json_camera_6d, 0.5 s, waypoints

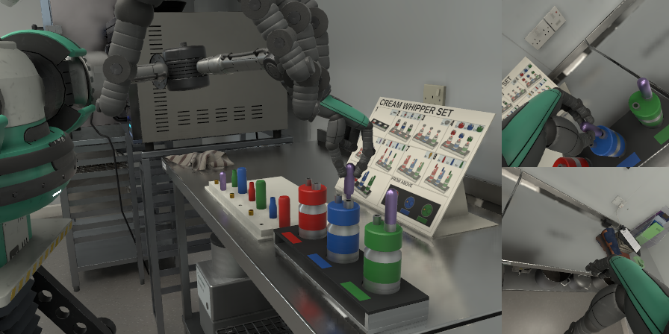R -27 -43 285, 3 97 24, 99 1 -14, 96, tips 15 -12 123, 21 106 124, 4 106 125, -13 107 122, -28 104 102. L 171 5 833, 3 97 24, -98 8 -19, 9, tips 15 -36 124, 24 -59 125, 6 -60 125, -10 -42 56, -22 -41 51. Base. Camera 426, -3 -97 -25
{"right": {"position": [-0.027, -0.043, 0.285], "rotation": [0.134, -0.245, 0.960, 0.991, 0.008, -0.137], "gripper": 0.096, "thumb": [0.015, -0.012, 0.123], "index": [0.021, 0.106, 0.124], "middle": [0.004, 0.106, 0.125], "ring": [-0.013, 0.107, 0.122], "little": [-0.028, 0.104, 0.102]}, "left": {"position": [0.171, 0.005, 0.833], "rotation": [0.204, 0.230, -0.952, -0.978, 0.082, -0.190], "gripper": 0.009, "thumb": [0.015, -0.036, 0.124], "index": [0.024, -0.059, 0.125], "middle": [0.006, -0.060, 0.125], "ring": [-0.010, -0.042, 0.056], "little": [-0.022, -0.041, 0.051]}, "base": [0.000, 0.000, 0.000]}

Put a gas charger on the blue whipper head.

{"right": {"position": [-0.027, -0.043, 0.285], "rotation": [0.134, -0.245, 0.960, 0.991, 0.008, -0.137], "gripper": 0.096, "thumb": [0.015, -0.012, 0.123], "index": [0.021, 0.106, 0.124], "middle": [0.004, 0.106, 0.125], "ring": [-0.013, 0.107, 0.122], "little": [-0.028, 0.104, 0.102]}, "left": {"position": [0.171, 0.018, 0.836], "rotation": [0.204, 0.230, -0.952, -0.978, 0.082, -0.190], "gripper": 0.000, "thumb": [0.016, -0.053, 0.118], "index": [0.022, -0.049, 0.122], "middle": [0.006, -0.051, 0.122], "ring": [-0.011, -0.042, 0.056], "little": [-0.021, -0.041, 0.051]}, "base": [0.000, 0.000, 0.000]}
